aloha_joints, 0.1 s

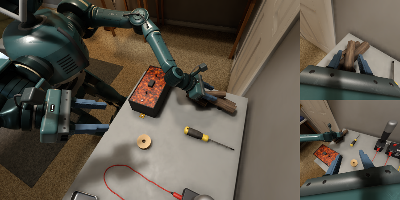R joints 130 94 -95 136 -83 63 19, 394 -276 312, 72 39 -58, 47 -88 0, 55. L joints 89 0 -112 56 -137 60 92, 707 20 75, 80 16 -58, 19 -98 0, 49. Torso joints 304. Base. Camera 587 -409 628, -22 52 -82, 97 23 -11
[1.559, -0.005, -1.957, 0.982, -2.396, 1.045, 1.614, 0.44, 2.267, 1.642, -1.662, 2.365, -1.444, 1.107, 0.331, 0.50, 0.304, 0.000, 0.000, 0.000]

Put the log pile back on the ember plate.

[1.559, -0.005, -1.957, 0.982, -2.396, 1.045, 1.614, 0.10, 2.267, 1.642, -1.662, 2.365, -1.444, 1.107, 0.331, 0.50, 0.304, 0.000, 0.000, 0.000]
